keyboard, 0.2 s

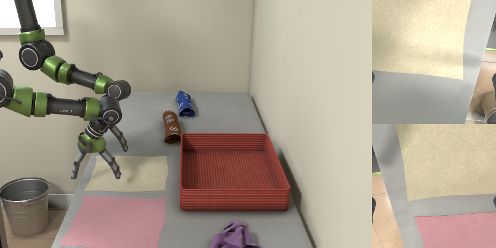R -300 736 1391, 5 100 0, 100 -5 -1, 126, tips 0 -75 146, 12 74 147, -12 74 147. L -301 736 1606, 5 100 0, -100 5 1, 126, tips 0 75 146, 12 -74 147, -12 -74 147. Base. Camera 1587, 0 37 93, 100 0 0

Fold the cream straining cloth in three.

R> d12 f6 j1 L> d12 f6 j1
